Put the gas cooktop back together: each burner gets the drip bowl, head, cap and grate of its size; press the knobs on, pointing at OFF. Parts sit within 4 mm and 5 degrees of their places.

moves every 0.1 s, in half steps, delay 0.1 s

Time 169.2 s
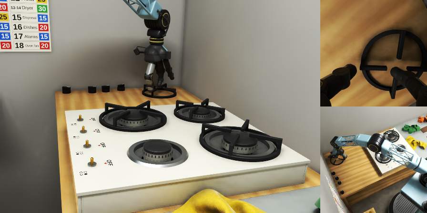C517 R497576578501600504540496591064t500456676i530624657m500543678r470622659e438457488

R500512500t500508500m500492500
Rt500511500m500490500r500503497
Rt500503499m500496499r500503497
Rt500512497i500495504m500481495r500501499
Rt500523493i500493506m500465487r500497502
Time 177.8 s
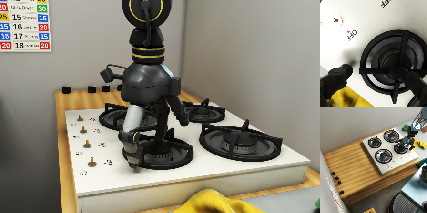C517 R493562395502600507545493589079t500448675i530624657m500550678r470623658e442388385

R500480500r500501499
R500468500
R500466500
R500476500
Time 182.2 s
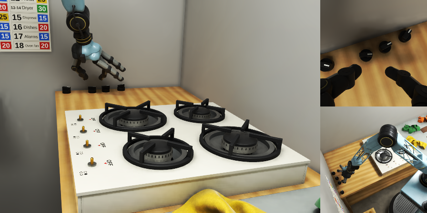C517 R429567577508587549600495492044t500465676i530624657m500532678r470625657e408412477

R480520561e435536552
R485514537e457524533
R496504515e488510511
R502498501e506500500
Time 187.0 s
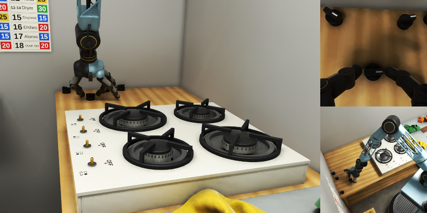C517 R431579556492587549597495526044t500465676i530611668m500532678r470611667e447422459

Ri500512490r500511492
Ri500509493r500508494
Rr500505496
Ri500505496
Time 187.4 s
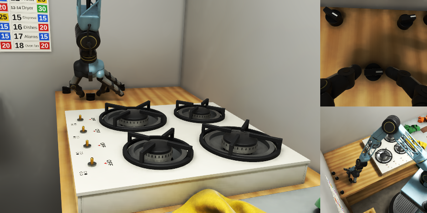C517 R431579556492587549597495526045t500465676i530622660m500533678r470623658e447422459

R501498498
R501482498
R500466500500496500500t500501500m500499500
R499464502496478491500t500505500m500495500
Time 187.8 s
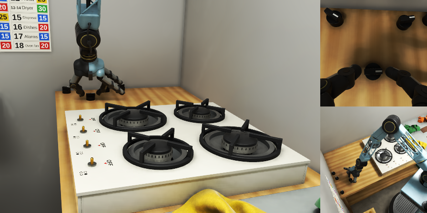C517 R431576556491587549596495526045t500465676i530625657m500533678r470624657e445419458

R499478502490458478500e417458535
R499488504485440471500t500505500m500495500e408466546
R500492500482428468500t500505500m500495500e407476550
R501488502482422470500t500505500m500495500
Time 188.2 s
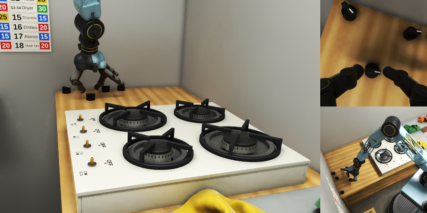C517 R431573556490592539578483561033t500471676i530625657m500527678r470624657e430412465

R501492502482426474500t500502499i500499501m500496499
R503494503484424477500t500507498i500496504m500489497r500497502
R501494502483424480500t500501500i500499500m500499500r500500499
R499494502484422485500t500505499i500499501m500494498r500499501
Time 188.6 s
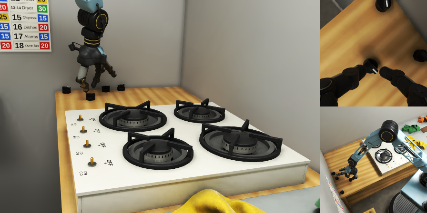C517 R431571556489597522532483593020t500476675i530622659m500519676r470622659e422413470

R499494504485422487500t500499501i500504497m500505502r500503498
R501492504486424492500
R501490504485426494500t500498501i500503497
R503492503488444497500
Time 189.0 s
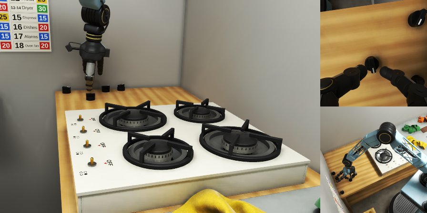C517 R431570556488599505477492597024t500475675i530624658m500523678r470624657e424418473

hold
Ri500503497
R498500499500500500500
hold
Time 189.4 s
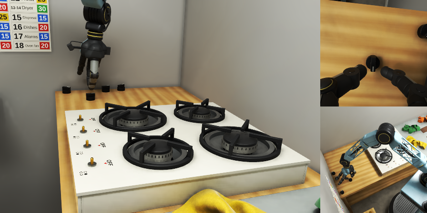C517 R431569557488599501465495594025t500475676i530622659m500523678r470624658e425419474

hold
R500510500
R500530500
R499542502
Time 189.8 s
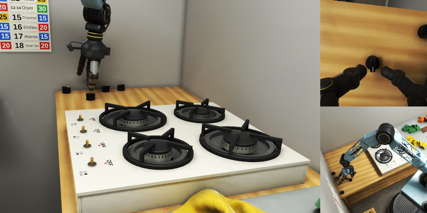C517 R431572557488599501465495594025t500475676i530622659m500523678r470624658e425421475

R501542502i500503497m500499500
R500530500t500503500m500496500
R501518498t500504500m500495500
Rt500504500i500503497m500495500
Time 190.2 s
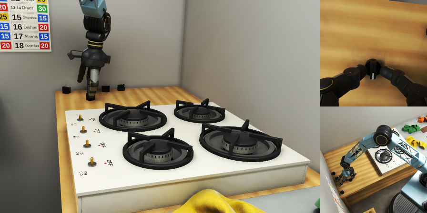C517 R431579557488599501465495594020t500477676i530622660m500520678r470624658e426425478

Rt500504500m500494500
Rt500504500m500499499
Rt500505500m500500499
Rt500504500
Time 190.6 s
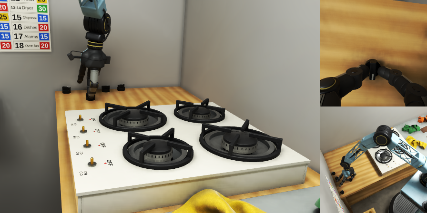C517 R431578557488599501465495594014t500481676i530621660m500519678r470624658e426425478

Rt500504500
Rt500507497i500503497m500487495r500499500
Rt500520491i500499500m500466484r500497503
Rt500531482i500496503m500450469r500494505
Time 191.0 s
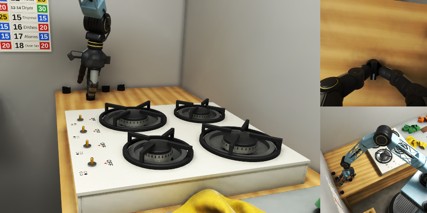C517 R431579557488599501465495594012t500484675i530619662m500519678r470621661e426425478

Rt500534480i500494505m500447464r500493506
Ri500495503r500492506
R501492498i500496502r500492506
R501478498i500497502r500493505
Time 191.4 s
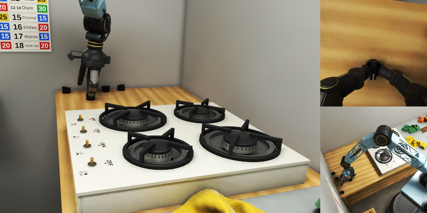C517 R431578557488599501465495594012t500484675i530610668m500519678r470612667e426424478

R504456485i500492505r500494504
R506436464
R512432437
R515438417i500496502r500498501
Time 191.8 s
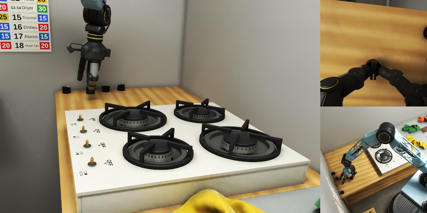C517 R432567550489599502465494594012t500484675i530603673m500519678r470607671e425414470

R520452402499502502500
R522460396i500497501r500497501
R521468392i500497501r500497502
R521474390i500497501r500496502
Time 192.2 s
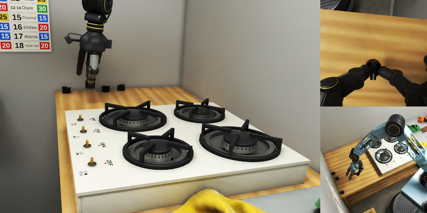C517 R436558529488599502466494594012t500484675i530599675m500519678r470603673e427401454

R521480390498502499500i500496502r500496502
R524484388
R521486390r500498501
R522490388
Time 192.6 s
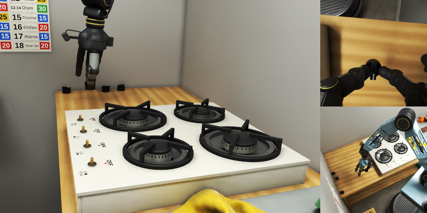C517 R441555507489599502467494594012t500484675i530595676m500519678r470599675e427392440

R522492388r500498501
R524492388
R523494390498502501500
R522496388
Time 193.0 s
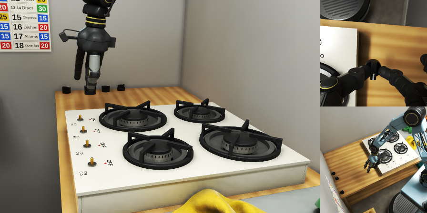C517 R446553484488599502467494594012t500484675i530595677m500519678r470598675e427386426

R522498388
R522500388
R521502390
R521502390
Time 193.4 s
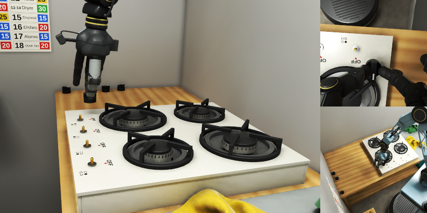C517 R450553461488599502468494594012t500484675i530595677m500519678r470598675e428383413

R522504388498502499500
R522506388
R520508402
R517508420
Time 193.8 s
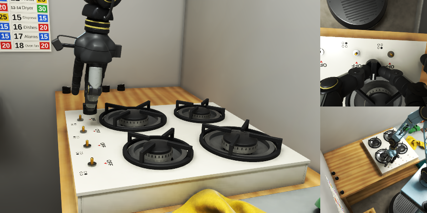C517 R455554439488599502469494595012t500484675i530595677m500519678r470598675e428381402

R509508448
R505504476
hold
hold
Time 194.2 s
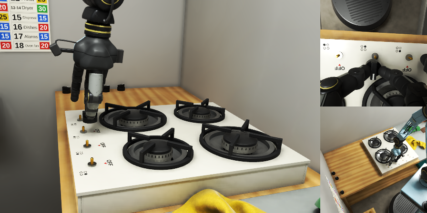C517 R456555432488599502469495595012t500484675i530595677m500519678r470598675e429381399

hold
R489502501500498500500
R480508503501496498500
R477512502501496498500
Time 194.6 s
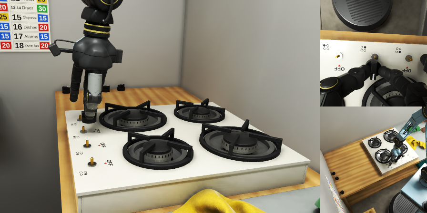C517 R454556432489599502467495594012t500484675i530595677m500519678r470598675e429381400

R481516501
R490516499500498500500
R496516499
R500514500
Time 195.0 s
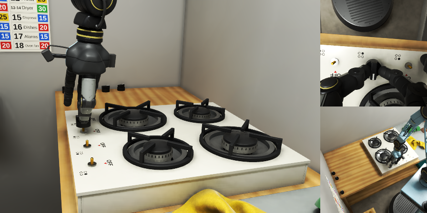C517 R452559432489599501466495594012t500484675i530595677m500519678r470598675e431382401

R500514500
hold
R500504500
hold
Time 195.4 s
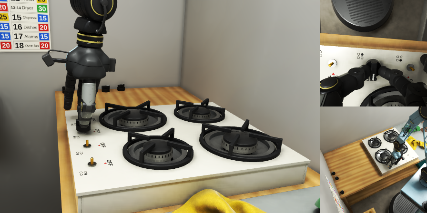C517 R452561432489599501466495594012t500484675i530595677m500519678r470598675e433383402

hold
R500506500
R500514500
R500520500
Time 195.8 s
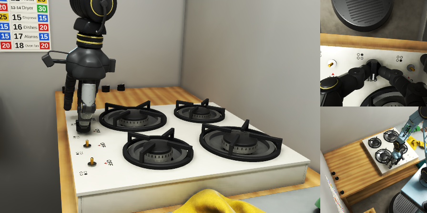C517 R452562432489599501466495594012t500484675i530595677m500519678r470598675e434384403

R500522500
R500524500
hold
hold
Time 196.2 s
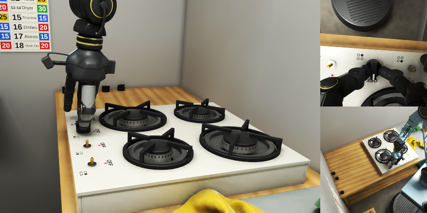C517 R452562432489599502466495594012t500484675i530595677m500520678r470598675e434384403

R499514502
R499506502
R500500500
R500496500
R500494500
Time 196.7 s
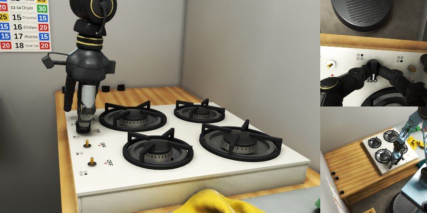C517 R452562432489599502466495594012t500484675i530595677m500519678r470598675e434384403

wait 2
Rt500530482i500503498m500451468r500502499
Rt500516491i500514492m500469484r500512493
Rt500498499i500517491m500493497r500516490
Rt500492501i500521487m500503500r500522485
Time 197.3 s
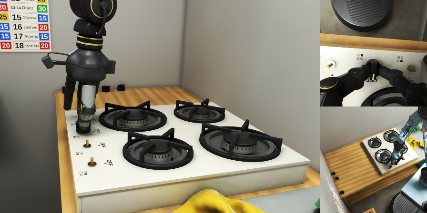C517 R452562432489599502466495594013t500483675i530607670m500519678r470607670e434384403

Rt500491501i500516489m500504500
Rt500492501r500511491
Rt500497500i500505495r500504496
Ri500505496
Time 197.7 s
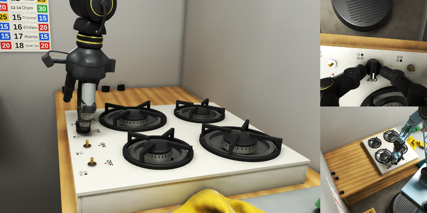C517 R452562432489599501466495594024t500475676i530620661m500522678r470623659e433383403

R500496500r500503497
R500490500
R500480500i500504496
R500472500
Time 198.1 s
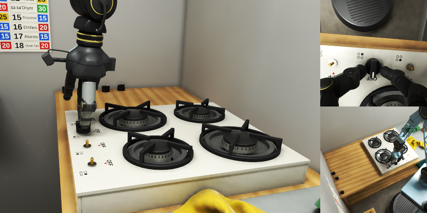C517 R452560432489599501466495594024t500475676i530622659m500522678r470622659e431382402

R500474500
Ri500504496
hold
hold
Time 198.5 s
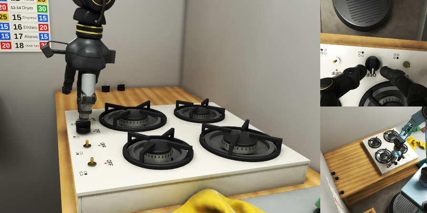C517 R452556432489599501466495594024t500475676i530621660m500522678r470622659e428380400

hold
R500484521502494501500t500498500m500502500
R504470545502488501500t500495500m500506500
R507470577504480499500t500492500m500509500
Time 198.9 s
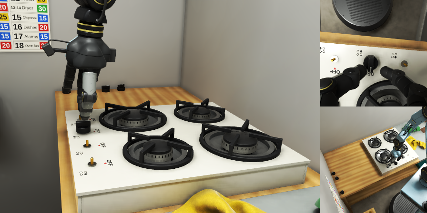C517 R452553436489599502462494592028t500473676i530621660m500525678r470622659e426379400

R508478602506474500500t500491500m500508500e504506530
R509488615508466502500t500494500e521516537
R510492617508462502500
R509498615510460503500m500501500
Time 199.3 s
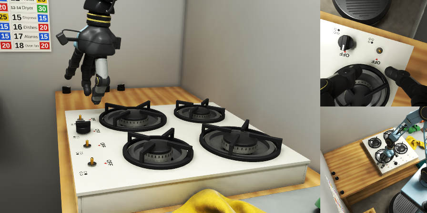C517 R454550458487599503443490581043t500465676i530621660m500532678r470622659e429382407

R511500615512458501500
R511504615513454499500
R508504617513452499500
R506506616515452500500
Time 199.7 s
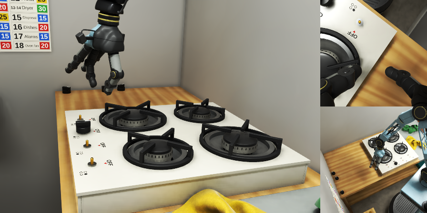C517 R455551482485599506420485558044t500465676i530621660m500533678r470622659e438389415

R509506615515450500500
R509508613515448498500
R508510617515448498500
R508512617515450498500
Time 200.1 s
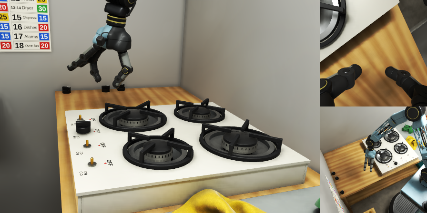C517 R457552506483598509405481524044t500465676i530621660m500533678r470622659e449400423

R509512615517450499500
R507512614518450497500
R507512614518450497500
R507514614516452496500
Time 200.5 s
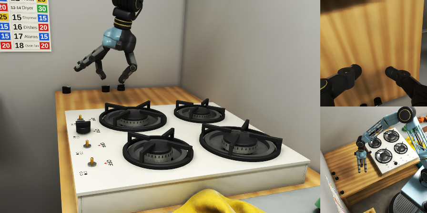C517 R458555530480597513403481486044t500465676i530621660m500533678r470622659e459414432

R507516614516454496500
R505518614516456494500
R504518616516458494500
R504520616516462494500
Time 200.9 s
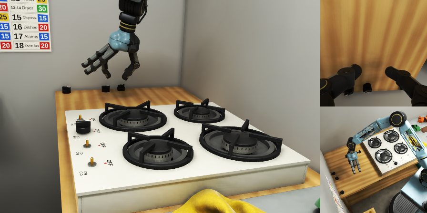C517 R459558553478596516412487454044t500465676i530621660m500533678r470622659e465430445

R504522616514464496500
R503524613514468496500
R501526613512472495500
R499530612509480496500
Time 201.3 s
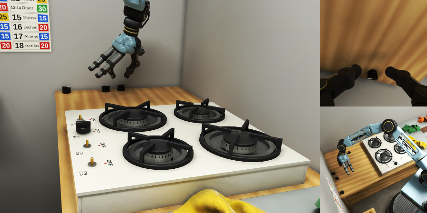C517 R460563577476595518426493434044t500465676i530621660m500533678r470622659e465449460

R498532610507488496500
R496532594505494497500
R494526571
R497514539
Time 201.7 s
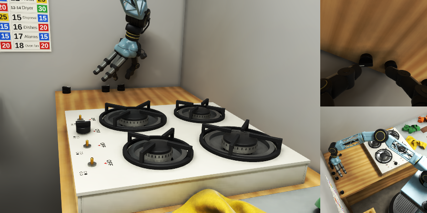C517 R459570596475595518430496428044t500465676i530621660m500533678r470622659e457466475

R500504515
hold
hold
R498518508500504500500
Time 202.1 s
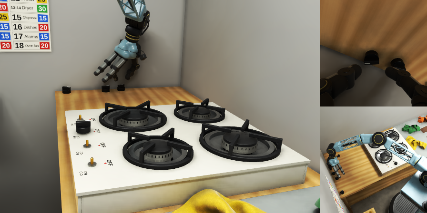C517 R459570598476595519430497429044t500465676i530621660m500533678r470622659e456467477

R496536513500506500500
R495548511
R499542504t500501500i500503497m500498500r500502498
R500528500t500505500m500494500
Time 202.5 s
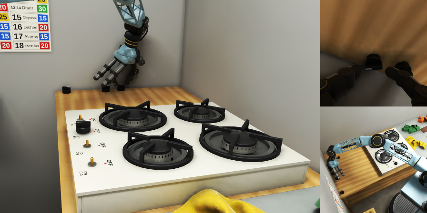C517 R458578600476595520428496431044t500465676i530621660m500532678r470622659e455472479

R499514502t500508500m500491500
Rt500511500m500489500
Rt500512500m500489500
Rt500512496i500502498m500479492r500501499
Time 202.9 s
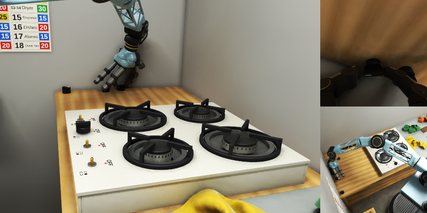C517 R458580600476595520428497431032t500472677i530620661m500527680r470622660e454473480

Rt500524489i500499501m500459478r500498502
Rt500535481i500496504m500445464r500494504
Ri500494505m500447466r500493506
Rt500538482i500493505m500446466r500493505
